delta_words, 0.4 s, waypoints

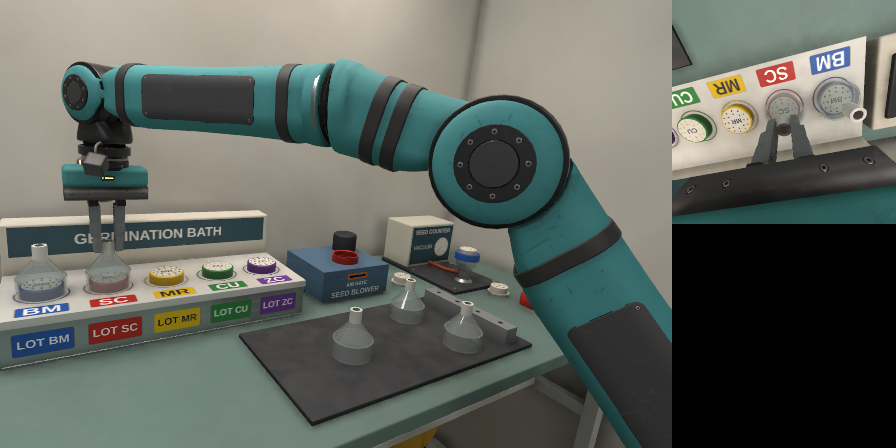R -339 211 645, 0 100 0, -84 0 -55, 18. Base. Camera 354, 2 22 97, 100 -9 0

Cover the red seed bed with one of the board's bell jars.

R down 1 tipaway 0 open 16 B500500500
